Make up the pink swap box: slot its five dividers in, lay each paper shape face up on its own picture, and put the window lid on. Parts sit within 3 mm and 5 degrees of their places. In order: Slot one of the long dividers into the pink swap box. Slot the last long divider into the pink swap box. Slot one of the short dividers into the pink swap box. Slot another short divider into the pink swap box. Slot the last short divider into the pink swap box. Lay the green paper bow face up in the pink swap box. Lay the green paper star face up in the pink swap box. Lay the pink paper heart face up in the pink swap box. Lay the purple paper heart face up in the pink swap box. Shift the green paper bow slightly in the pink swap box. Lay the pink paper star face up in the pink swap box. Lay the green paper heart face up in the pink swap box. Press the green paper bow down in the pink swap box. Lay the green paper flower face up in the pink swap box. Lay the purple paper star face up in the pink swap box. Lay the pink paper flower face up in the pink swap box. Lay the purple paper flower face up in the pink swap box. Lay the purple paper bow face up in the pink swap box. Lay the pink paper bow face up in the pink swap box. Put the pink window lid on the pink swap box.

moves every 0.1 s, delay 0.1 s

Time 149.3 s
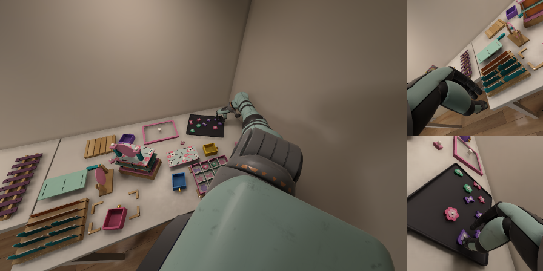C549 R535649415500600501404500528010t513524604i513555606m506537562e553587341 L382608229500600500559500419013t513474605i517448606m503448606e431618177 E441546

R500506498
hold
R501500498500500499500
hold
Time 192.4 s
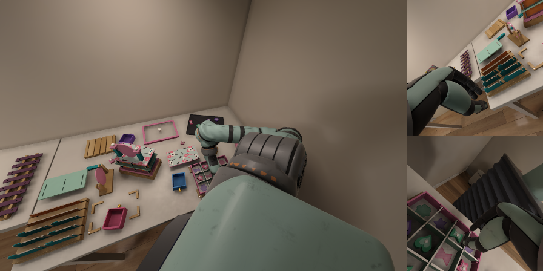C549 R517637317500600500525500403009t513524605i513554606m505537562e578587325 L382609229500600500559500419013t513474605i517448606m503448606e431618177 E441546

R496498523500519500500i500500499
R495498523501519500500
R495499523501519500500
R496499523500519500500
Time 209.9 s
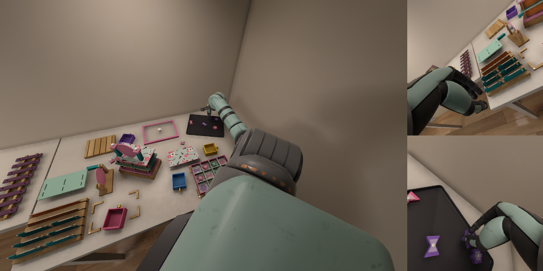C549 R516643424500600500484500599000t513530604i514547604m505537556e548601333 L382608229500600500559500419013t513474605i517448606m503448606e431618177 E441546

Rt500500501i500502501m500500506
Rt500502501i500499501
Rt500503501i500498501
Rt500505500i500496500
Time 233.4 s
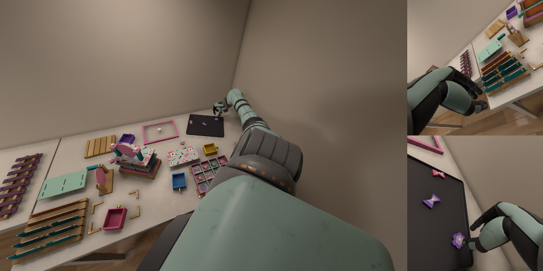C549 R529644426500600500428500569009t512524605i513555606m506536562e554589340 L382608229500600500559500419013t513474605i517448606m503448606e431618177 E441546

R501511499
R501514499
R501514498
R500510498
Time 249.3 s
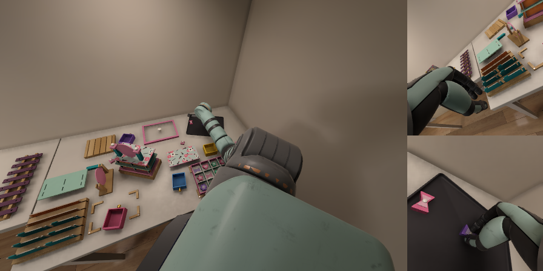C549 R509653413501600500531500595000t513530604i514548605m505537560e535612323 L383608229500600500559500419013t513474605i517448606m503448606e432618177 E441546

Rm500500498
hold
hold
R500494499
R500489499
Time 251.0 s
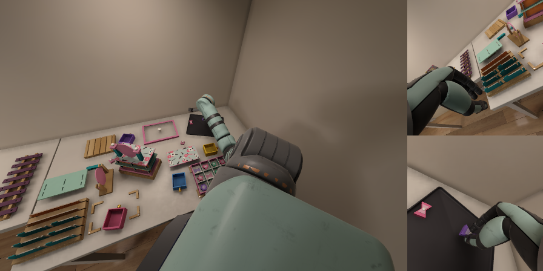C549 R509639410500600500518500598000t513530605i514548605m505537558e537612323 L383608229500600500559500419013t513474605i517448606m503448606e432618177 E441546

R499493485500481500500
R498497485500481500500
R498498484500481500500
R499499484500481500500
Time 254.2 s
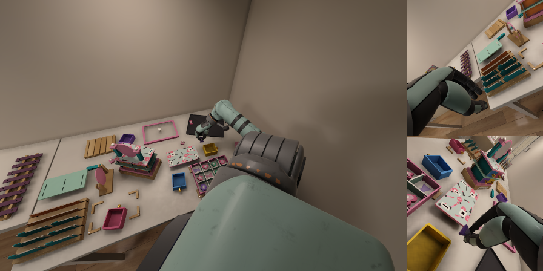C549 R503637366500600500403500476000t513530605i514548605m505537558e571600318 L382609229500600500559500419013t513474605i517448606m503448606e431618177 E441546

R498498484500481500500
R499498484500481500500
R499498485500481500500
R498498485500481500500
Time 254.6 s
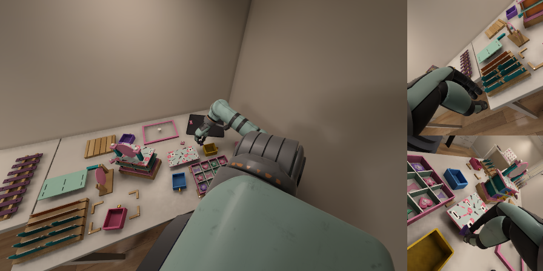C549 R503637359500600500415500447000t513530605i514548605m505537558e571597322 L382609229500600500559500419013t513474605i517448606m503448606e431618177 E441546

R499498484500481500500
R499498484500481500500e496498506
R499498484500481500500
R498498484499481500500
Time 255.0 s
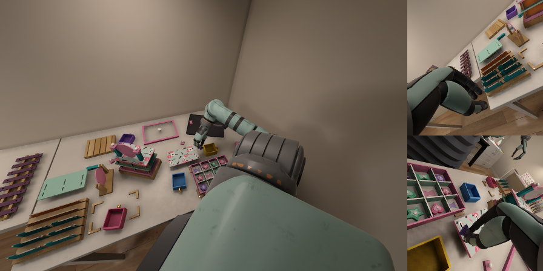C549 R502637353500600500432500427000t513530605i514548605m505537558e570596324 L382609229500600500559500419013t513474605i517448606m503448606e431618177 E441546

R498498485499481500500
R499498485500481500500
R499498484500482500500
R499498484500482500500
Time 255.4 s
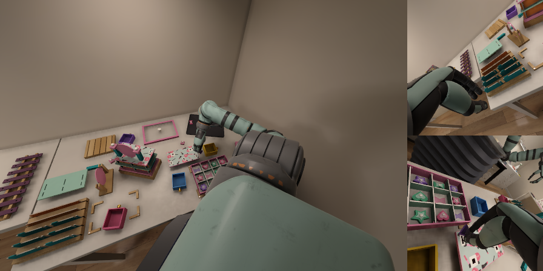C549 R501637346500600500456500410000t513530605i513548605m505537558e568594328 L382609229500600500559500419013t513474605i517448606m503448606e431618177 E441546

R499498484500481500500e493499506
R498498485500481500500
R498499485500481500500
R499499484500481500500
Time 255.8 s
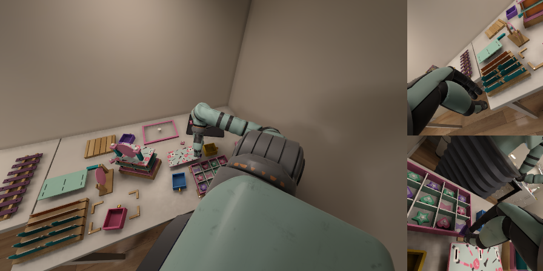C549 R500637339500600500488500401000t513530605i514548605m505537558e565592332 L382609229500600500559500419013t513474605i517448606m503448606e431618177 E441546

R499498484500481500500
R499498484500481500500
R498500485499482500500
R498503486499483500500
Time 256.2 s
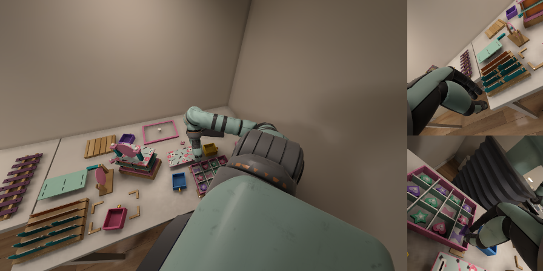C549 R500637333500600500514500401000t513530605i514548605m505537558e562591334 L382609229500600500559500419013t513474605i517448606m503448606e431618177 E441546

R499511488500486500500e491510498
R500517492500491500500e492516492
R500520495500496500500
R500520497
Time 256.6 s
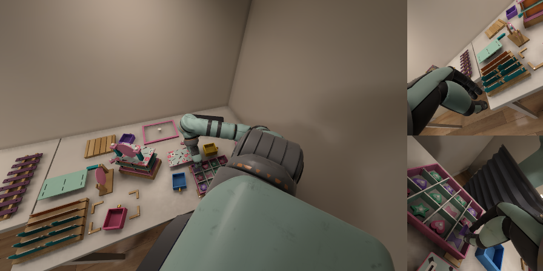C549 R499644329500600500532500405000t513530605i513548605m505537558e558596333 L382609229500600500559500419013t513474605i517448606m503448606e432618177 E441546

R501516499
R501511499
R500505499
hold
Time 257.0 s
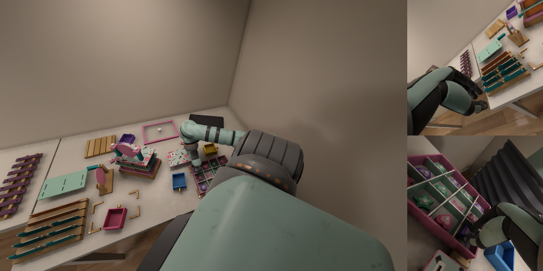C549 R499650329500600499531499405000t513530605i513548605m505537558e557599330 L382609229500600500559500419013t513474605i517448606m503448606e432618177 E441546

hold
R501500499500499500500
R501502499500498500500
R500503500501497501500
R500502500t499504498i500496499
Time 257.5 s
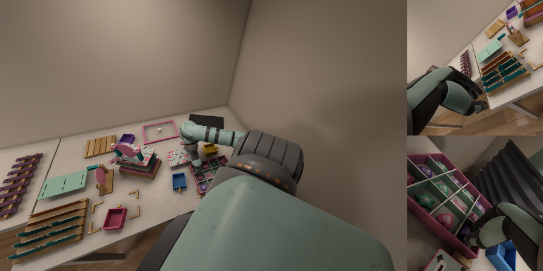C549 R499651329500600500533499406000t513530605i513548605m505537558e557600330 L382609229500600500559500419013t513474605i517448606m503448606e432618177 E441546

R500500499500499500500t500501500i500499500
R501499499t500499500i500501500
R501499499t501499500
Rt501498500i500502500
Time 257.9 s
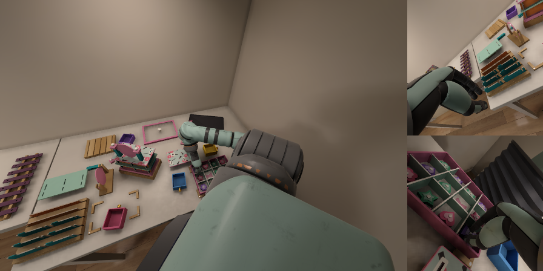C549 R499652329500600500535500406001t513529605i513549606m505537558e556600329 L382609229500600500559500419013t513474605i517448606m503448606e432618177 E441546

hold
Ri500503500
Rt500498500
Ri499504500
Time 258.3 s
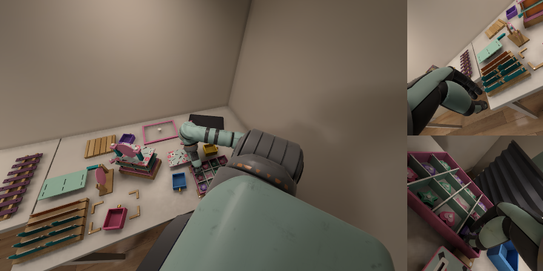C549 R499652329500600500535500406002t513528605i514549605m505537558e556600329 L382609229500600500559500419013t513474605i517448606m503448606e432618177 E441546

R500497499
R500495499i499505501
R501489499t500498500i499505501
R501483499
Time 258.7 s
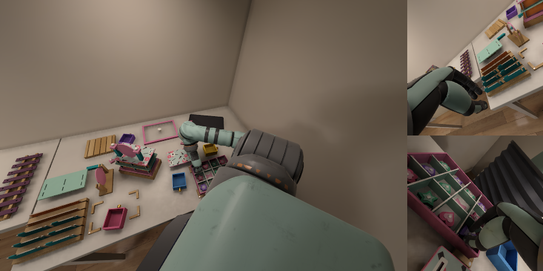C549 R499651329500600500535500406004t513527605i513551605m505537558e556600330 L382609229500600500559500419013t513474605i517448606m503448606e432618177 E441546

R500482499t500501500i500499500m500500502
R500484499m500499503
R501490499i500498500
Rm500500502
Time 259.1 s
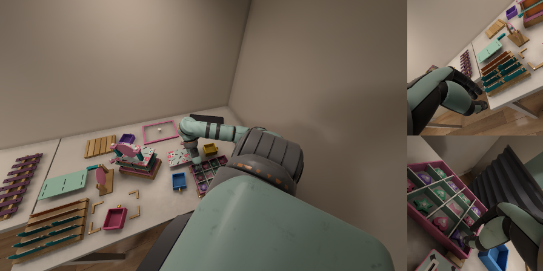C549 R499644329500600500535500406005t513527605i513552606m505536559e558595334 L382609229500600500559500419013t513474605i517448606m503448606e432618177 E441546

R500498499t499501500i500499500m500500502
hold
Rt499503500i500496500m500501501
R500494503500503500500t500506500i501494500e500500500
R499489507500506500500i501494500
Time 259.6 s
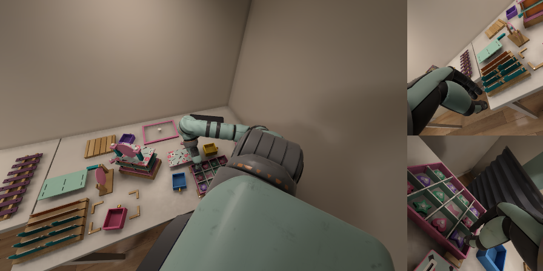C549 R499644329500600500535500406002t513528605i513550606m505536562e558594334 L382609229500600500559500419013t513474605i517448606m503448606e432618177 E441546

R498484514500510500500t500506499i501493499
R498482521500515500500t500502499i500497499
R497488524501518500500t501505498i501495498m500500499
R497495525501518500500m500500497
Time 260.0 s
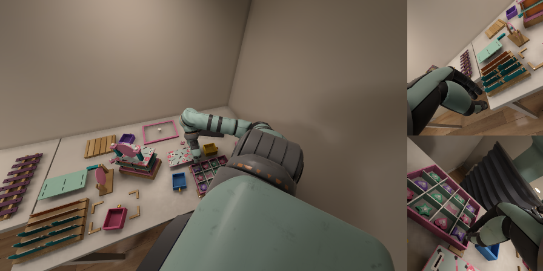C549 R498638336500600500520500402000t513534604i514544606m505537562e559591336 L382609229500600500559500419013t513474605i517448606m503448606e432618177 E441546

R497498525500518500500t500504499
R496498525500519500500m500500497e497504498
R496498525501519500500e496505498
R497498525501518500500e496504500
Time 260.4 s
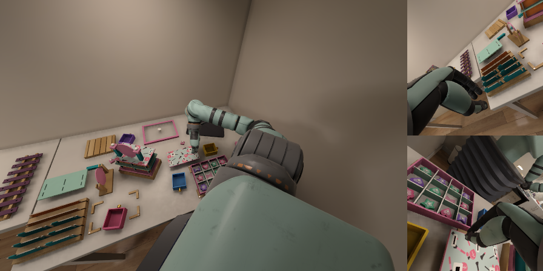C549 R496637347500600500491500400000t513534604i514543605m505537559e558591337 L382609229500600500559500419013t513474605i517448606m503448606e432618177 E441546

R497499524501518500500m500500499
R496499525501519500500
R496498525501519500500
R497498525501518500500
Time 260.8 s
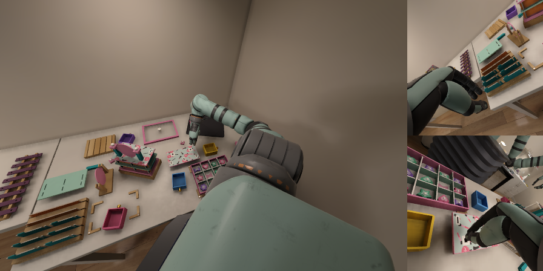C549 R495637359500600500463500407000t513534604i514543605m505537558e556592337 L383608229500600500559500419013t513474605i517448606m503448606e431618177 E441546

R497498525501518500500
R496498525501519500500
R496498524501519501500
R496498524501518501500t500503499
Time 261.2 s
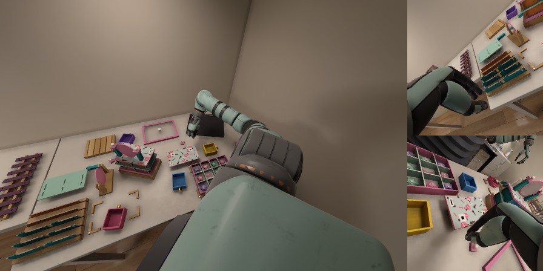C549 R493637371501600500438500422000t513534604i514543605m505537557e554592338 L383608229500600500559500419013t513474605i517448606m503448606e431618177 E441546

R496498524500518500500
R496498525500519500500i500497499
R497498525501519500500
R497498525501518500500
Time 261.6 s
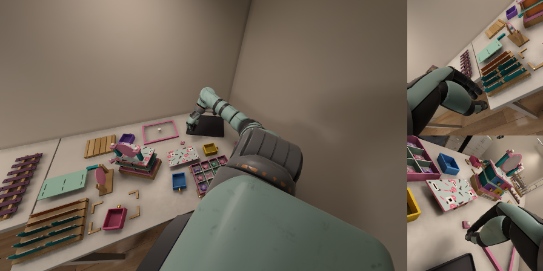C549 R491637382500600499418499442000t513534604i514544605m505537557e550592339 L383608229500600500559500419013t513474605i517448606m503448606e431618177 E441546

R496498525501519500500
R496497525501519500500
R497498524501518499500i501497499
R496498525501518499500
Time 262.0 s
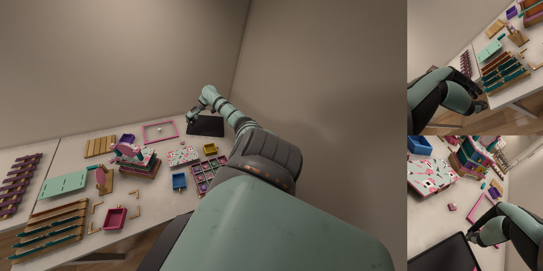C549 R490637394500600499405500468000t512534604i514544605m505537557e546591341 L383608229500600500559500419013t513474605i517448606m503448606e431618177 E441546

R496497525502519500500
R496498525502519500500
R496498525501519500500
R497500524501518500500
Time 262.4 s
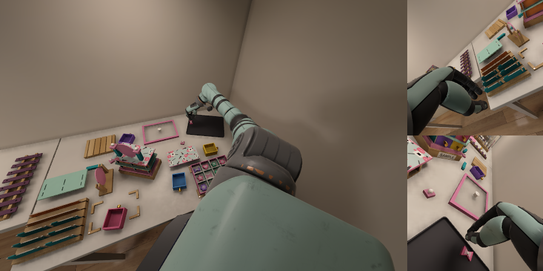C549 R488637406500600500400500496000t512534604i514544605m505537557e541589344 L383608229500600500559500419013t513474605i517448606m503448606e431618177 E441546

R497506520501516500500
R497512515501512500500
R499512509501507500500
R500509503
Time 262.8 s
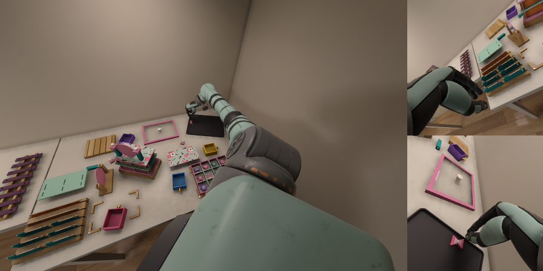C549 R487640415500600499402500520000t512534604i515544605m505537557e534587346 L383608229500600500559500419013t513474605i517448606m503448606e432618177 E441546

R500504499
hold
hold
hold
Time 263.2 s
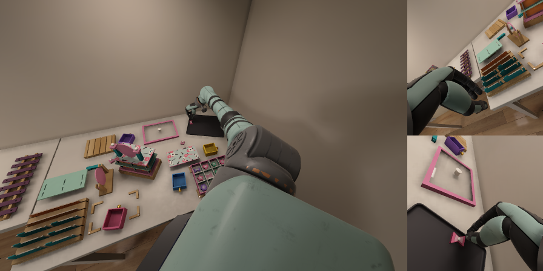C549 R486643416500600500402500522000t512534604i515544605m505537557e533587346 L383608229500600500559500419013t513474605i517448606m503448606e432618177 E441546

R500498499
R500499499
R500501499500501500500
R500504499
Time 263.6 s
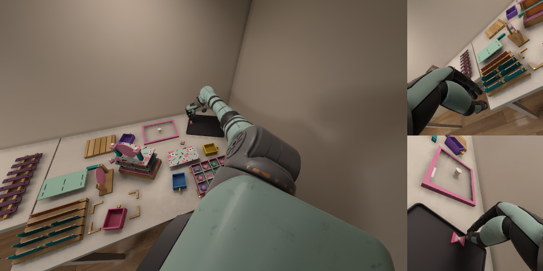C549 R486644416500600500403500522000t512534604i515544605m505537557e532587346 L383608229500600500559500419013t513474605i517448606m503448606e432618177 E441546

R500508499
R500511499
R500510498
R500508498
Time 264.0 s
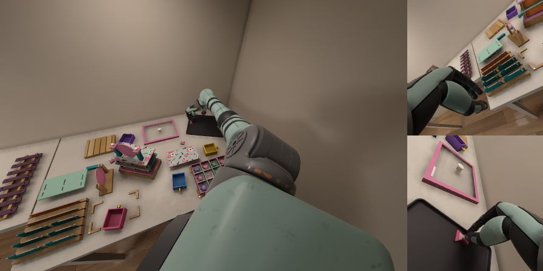C549 R486649416500600500403500523000t512534604i515544605m505537557e529587346 L383608229500600500559500419013t513474605i517448606m503448606e432618177 E441546

R501504499
R502500499
R504498498t500502499
R507498497
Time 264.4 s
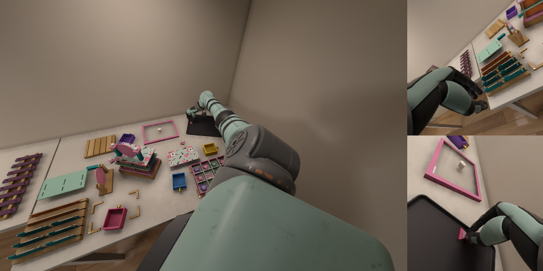C549 R487651417500600500403500523000t513535604i514544605m505537557e527587346 L383608229500600500559500419013t513474605i517448606m503448606e432618177 E441546

R508498497
R508498497
R507498497t500503499
R505498497i500496499
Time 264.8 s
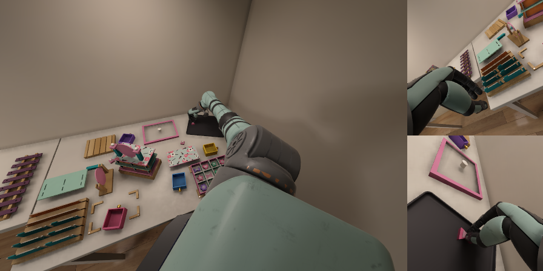C549 R490651416500600500403500523000t512534604i515544605m505537557e531589345 L383608229500600500559500419013t513474605i517448606m503448606e431618177 E441546

Rt501504499
R501498498
R500495498
R500491498
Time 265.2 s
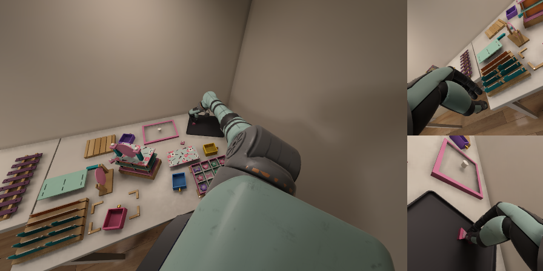C549 R491651415500600500403500523000t512534604i514543605m505537557e532589345 L383608229500600500559500419013t513474605i517448606m503448606e432618177 E441546

R500487499t501500500i500500499m500500501
R501486499t500494500i499506500m500500503
R501488498500499500500t500490500i499510500m500500505
R500490498i499510500
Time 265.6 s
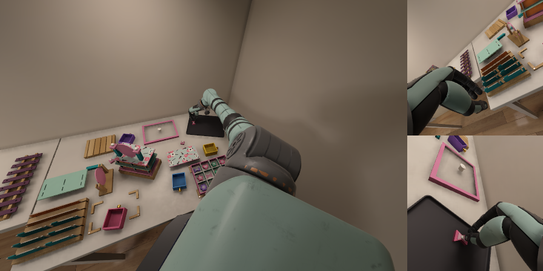C549 R491646415500600500403500522000t513530604i513548605m505537560e535589345 L383608229500600500559500419013t513474605i517448606m503448606e431618177 E441546

R500493499m500500502
hold
hold
hold
R501504498
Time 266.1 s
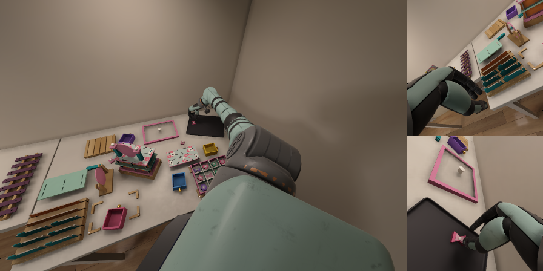C549 R491644415500600500402500522009t513525604i513555605m505537562e536589345 L383608229500600500559500419013t513474605i517448606m503448606e432618177 E441546

R501511498
R500513499
R500513499501501500500
R500510498
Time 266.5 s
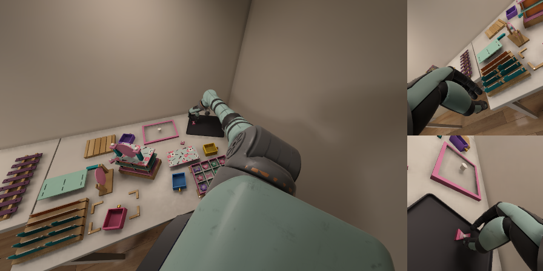C549 R491650415500600500403500522009t513524604i513555605m505537562e533589345 L383608229500600500559500419013t513474605i517448606m503448606e431618177 E441546

R500505499
R500502499
hold
R501498498
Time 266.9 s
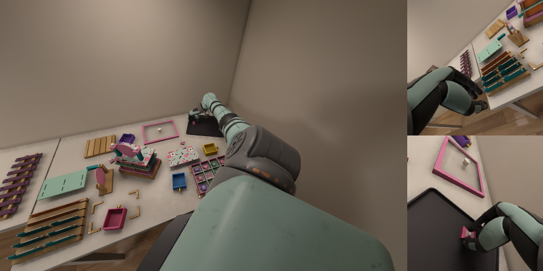C549 R491653415500600500403500523009t513524604i513555605m505537562e531589345 L383608229500600500559500419013t513474605i517448606m503448606e432618177 E441546

Rt500502500i500498500
Rt500504500i500496500
hold
Rt500503500i500496500
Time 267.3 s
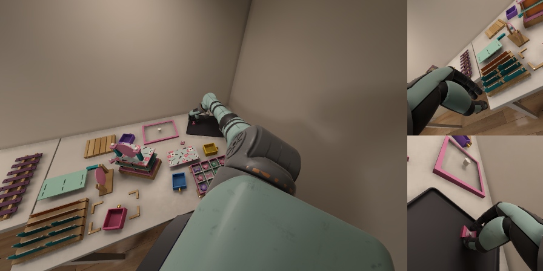C549 R491653415500600500403500523006t513526604i513553605m505537562e531589345 L383608229500600500559500419013t513474605i517448606m503448606e432618177 E441546

Rt500503500i501496500
Rt500503500i501496500
Rt500501500i500497500
Rt500502499i500497499m500500499
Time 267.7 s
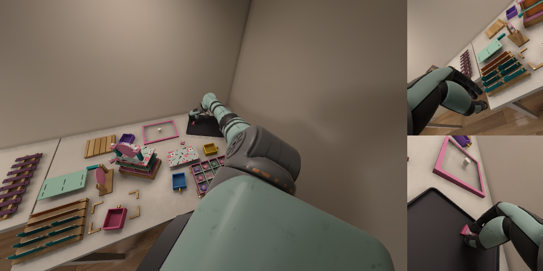C549 R491653415500600500403500523002t513529604i514549605m505537562e531589345 L383608229500600500559500419013t513474605i517448606m503448606e432618177 E441546

Rt500503499m500500497
Rt500505499i500496499
Rm500500497
hold
Ri501496499m500500498
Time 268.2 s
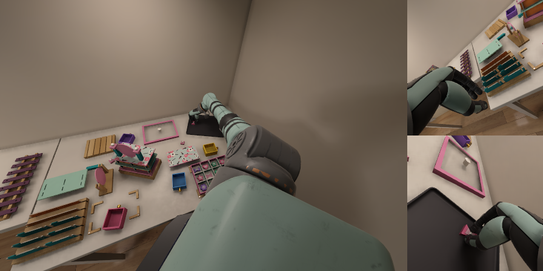C549 R491653415500600500403500523001t513529604i513548606m505537559e531589345 L383608229500600500559500419013t513474605i517448606m503448606e432618177 E441546

R500497499
R500494499
R500490498
R501483498
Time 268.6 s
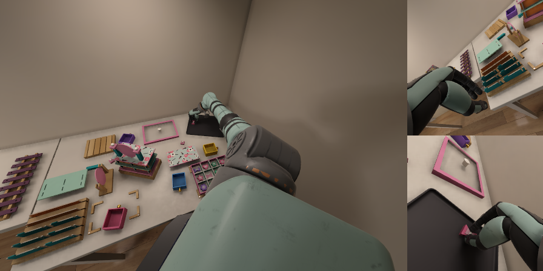C549 R491652415500600500403500523001t513530604i514548606m506537557e532589345 L383608229500600500559500419013t513474605i517448606m503448606e432618177 E441546

R501479499
R500482499
R500487498
R500492498
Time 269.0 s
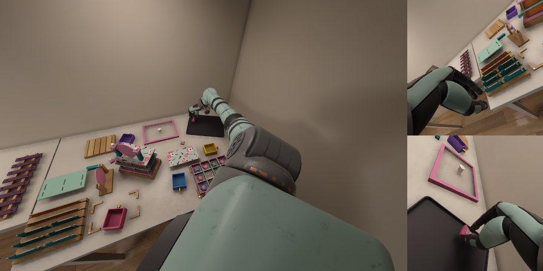C549 R491645415500600501403500523001t513530604i514548606m506537557e536589345 L383608229500600500559500419013t513474605i517448606m503448606e431618177 E441546

R500496499
hold
hold
R501493494500497500500
R503488489500494500500
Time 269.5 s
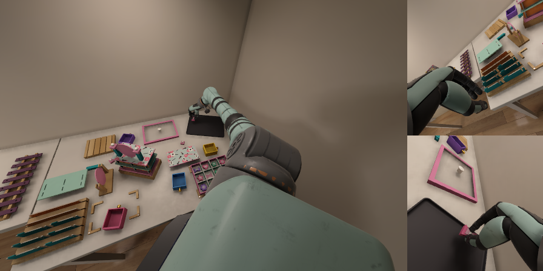C549 R491644415500600500403500523001t513530604i514548606m506537557e537589344 L383608229500600500559500419013t513474605i517448606m503448606e432618177 E441546

R505483482500489500500
R506481475500485500500
R507486472500482500500
R508493471499481500500
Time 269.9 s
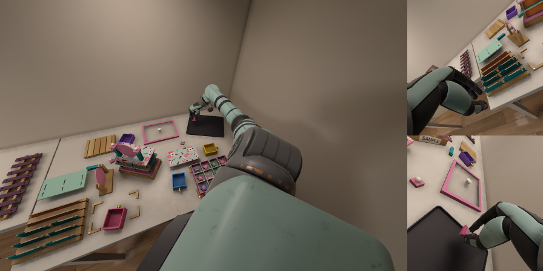C549 R493638408500600501400500508001t513530604i514548606m506537557e545590342 L383608229500600500559500419013t513474605i517448606m503448606e432618177 E441546

R508497470499481500500t501504499
R508498470499481500500
R508499470499481501500
R508499469499481501500
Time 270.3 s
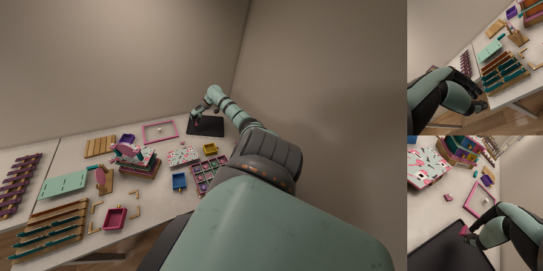C549 R496636396500600501402501479001t513530604i514548606m506537557e552591339 L383608229500600500559500419013t513474605i517448606m503448606e431618177 E441546

R508499469499481500500
R508498470500481500500e509503493
R507498470500481500500
R507499470499481500500
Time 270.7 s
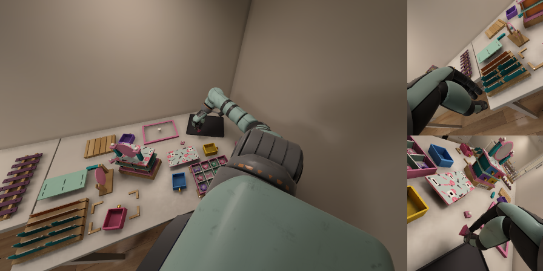C549 R499637383500600501412500452001t513530604i514548606m506537557e557592336 L382608229500600500559500419013t513474605i517448606m503448606e431618177 E441546

R508499470499481500500
R508499470499480500500
R508499470499481500500
R507498470499481500500
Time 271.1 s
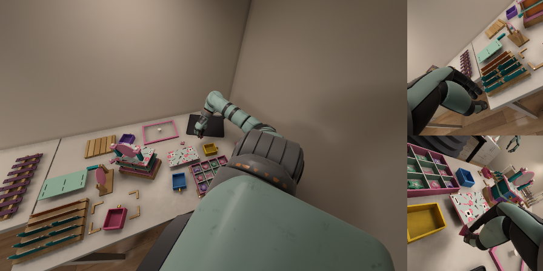C549 R502637370500600501430500429001t513530604i514548606m506537557e562592333 L382609229500600500559500419013t513474605i517448606m503448606e432618177 E441546

R507499469500481500500
R508499469500481500500
R508498470499481500500
R508499470499481500500
